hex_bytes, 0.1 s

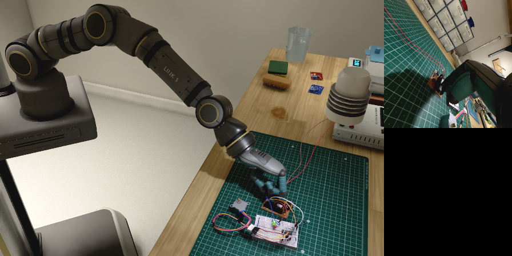R 165 533 505, 14 94 -33, 82 -29 -49, 0, tips 18 37 68, 15 39 104, 5 37 63. Camera 559, 0 58 82, 100 0 0

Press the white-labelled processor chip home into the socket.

800800800800800800FFF8008008007FA810806800800800
